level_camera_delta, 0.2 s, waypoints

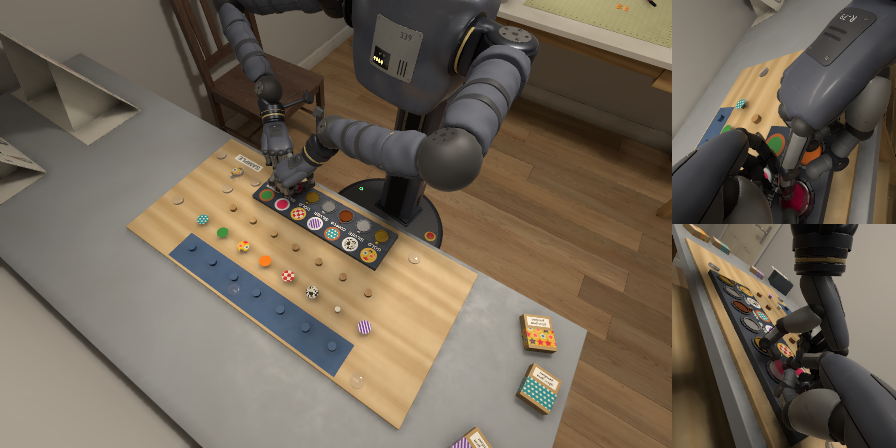R -127 743 646, 7 94 -34, 18 -35 -92, 0, tips 33 78 94, 29 110 121, 5 41 64, -10 37 58, -22 37 55. L -108 734 583, 0 100 0, 98 0 18, 23, tips 16 -19 107, 17 -71 108, 6 -43 73, -10 -40 65, -21 -39 59. Base. Camera 1582, 0 84 54, 100 -1 0

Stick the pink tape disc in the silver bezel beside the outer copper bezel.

R500503500t500500500i500500500m500500501r500500501l501500501 L500500500t500500500i500500500m500500500r500500501l500500500 B500500500
